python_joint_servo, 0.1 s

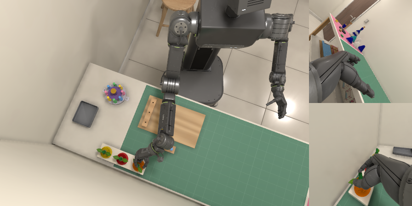R joints 40 5 2 63 -43 -66 114, 699 -376 111, 71 -12 -69, -13 -99 3, 13, tips 13 21 104, 12 57 106, 5 37 62, -8 34 55, -18 34 49. L joints -40 29 9 108 25 22 101, 382 334 77, 77 -64 10, -64 -76 8, 81, tips 13 10 103, 18 -89 104, 3 -89 105, -11 -90 102, -24 -88 86. Torso joints 720. Base. Camera 647 -285 1384, -21 -2 -98, -4 100 -2
right.servo_j([0.693, 0.084, 0.037, 1.103, -0.756, -1.153, 1.989])
right.gripper.move(0.013)
right.move_thumb(0.013, 0.021, 0.104)
right.move_index(0.012, 0.057, 0.106)
right.move_middle(0.005, 0.037, 0.062)
right.move_ring(-0.008, 0.034, 0.055)
right.move_little(-0.018, 0.034, 0.049)
left.servo_j([-0.703, 0.498, 0.157, 1.894, 0.441, 0.385, 1.761])
left.gripper.move(0.081)
left.move_thumb(0.013, 0.010, 0.103)
left.move_index(0.018, -0.089, 0.104)
left.move_middle(0.003, -0.089, 0.105)
left.move_ring(-0.011, -0.090, 0.102)
left.move_little(-0.024, -0.088, 0.086)
torso.move(0.720)
base.move(0.000, 0.000, 0.000)

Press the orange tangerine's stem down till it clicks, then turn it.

right.servo_j([0.689, 0.099, 0.054, 1.125, -0.727, -1.156, 1.957])
right.move_thumb(0.013, 0.021, 0.105)
right.move_index(0.010, 0.058, 0.106)
right.move_middle(0.005, 0.036, 0.062)
left.servo_j([-0.705, 0.499, 0.159, 1.895, 0.442, 0.386, 1.762])
